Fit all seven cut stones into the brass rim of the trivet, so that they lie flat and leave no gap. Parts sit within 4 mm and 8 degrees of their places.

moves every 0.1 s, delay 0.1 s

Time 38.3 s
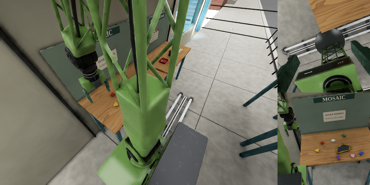C549 R442618345500600500568500573104e495465294 E446548

hold
B500501497
B500504490
B500509479
B500513468
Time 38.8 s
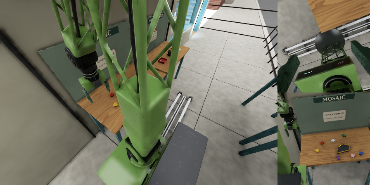C549 R442618345500600500568500573104e495465294 E446548

B499517459
B499521450
B498525442
B496529435
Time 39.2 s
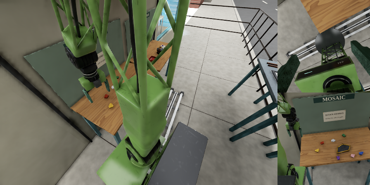C549 R442618345500600500568500573104e495465295 E446548

B495531430
B492532426
B490533423
B489534421
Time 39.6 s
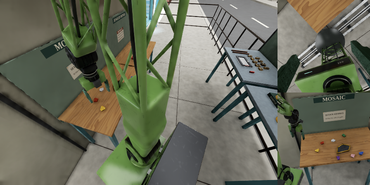C549 R442618345500600499568500573104e495465296 E446548

B486533420
B484531422
B483529425
B483526429
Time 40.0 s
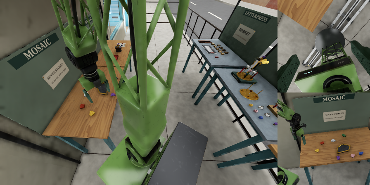C549 R442618345500600500568500573104e494465296 E446548

B483523434
B484520441
B485517449
B487512457
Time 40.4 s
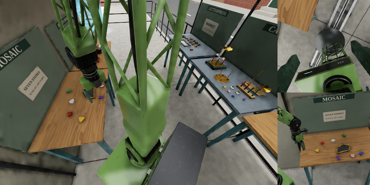C549 R442618345500600500568500573104e494465295 E446548

B490509467
B493506477
B496503487
hold
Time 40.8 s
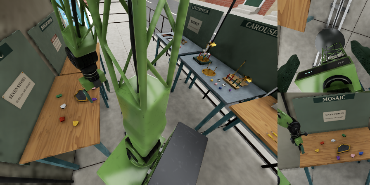C549 R442618345500600500568500573104e495465295 E446548

hold
hold
hold
hold
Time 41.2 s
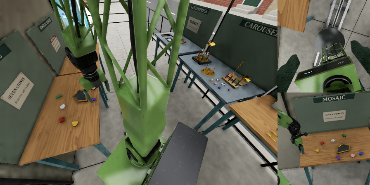C549 R442618345500600500568500573104e495465294 E446548

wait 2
E507499
E529497
E562493
E594490
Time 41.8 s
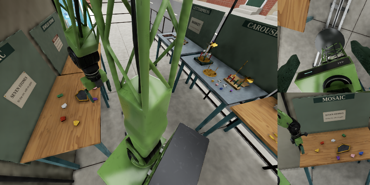C549 R446618347500600500571500571104e497465294 E448548

E613488
E615488
E598489
E565493
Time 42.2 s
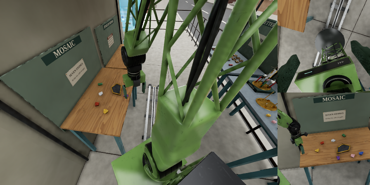C546 R500619357500600500594500534104e524466288 E473545

hold
hold
hold
hold
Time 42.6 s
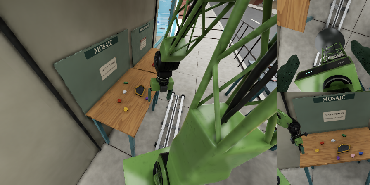C544 R528619354500600500599500513104e536467281 E486544

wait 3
R500503500e500503500
R500509500e500509500
R500515500e500516499
R500521500e500520501
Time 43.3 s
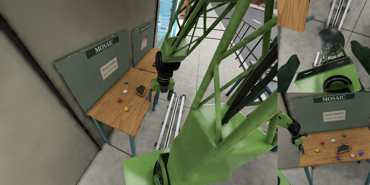C544 R528620354500600500599500512104e537467281 E486544

R500526500e499521506
R500524500e499521504
R500522500e500520502
R500519500e500520499
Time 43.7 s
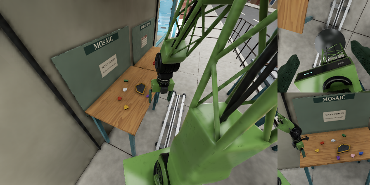C545 R528621353500600499599500512104e536467283 E486544

R500520501e500521500
R500520500e500521499
R500521500e500521500
R500520500e500521499
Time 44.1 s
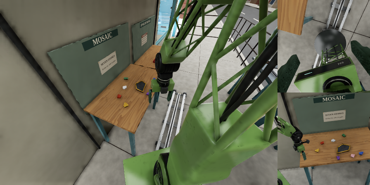C544 R528621354500600499599500512104e536467283 E486544

R500521500e500521499
R500520500e500521498
R500516500e501521494
R500509500e501515493
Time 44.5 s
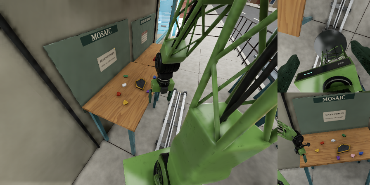C544 R528621354500600500599500512104e536467283 E486544

hold
hold
hold
hold
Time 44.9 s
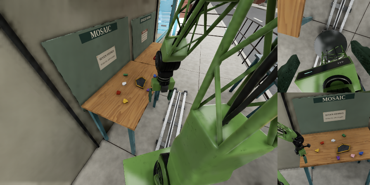C544 R528619354500600500599500512104e537467281 E486544

hold
R499500503500499500500
R499501509500498500500
R498502523499494500500
R496503536497491500500
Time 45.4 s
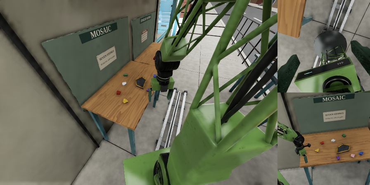C544 R528619355500600500599500514104e536467283 E486544

R494504548496488499500
R494505553497486499500
R494505556497486499500
R494505556496486498500
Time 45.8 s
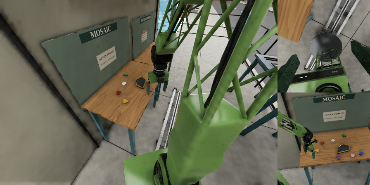C544 R526621374502600495595500531104e534470303 E486544

R494505557496486498500
R494504556497486498500
R495504556497485498500
R495504556497485498500
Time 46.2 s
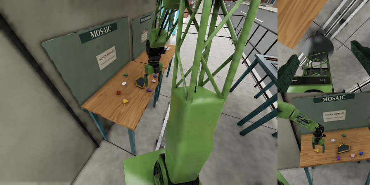C544 R523623399506599489586500550104e530476327 E486544

R495505557498486498500
R495505556498486497500
R494505557498486497500
R494505557498486497500
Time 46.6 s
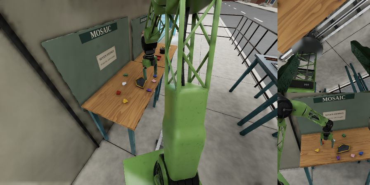C544 R521624424512598486573500568104e526485347 E486544

R496504557498486497500
R495504556498486497500
R496504551498487497500
R497503542499489497500
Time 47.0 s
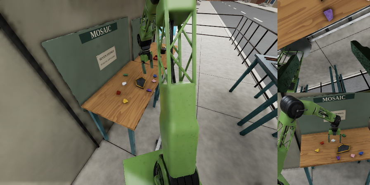C544 R519626449519597486557501582104e522496366 E486544

R498502528500493498500
R499501514500497499500
R500500505
R500500501501499500500
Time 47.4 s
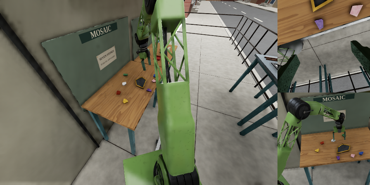C544 R518627462524596486548501588104e519503375 E486544

hold
hold
R501503502500501500500
R503507504501502501460
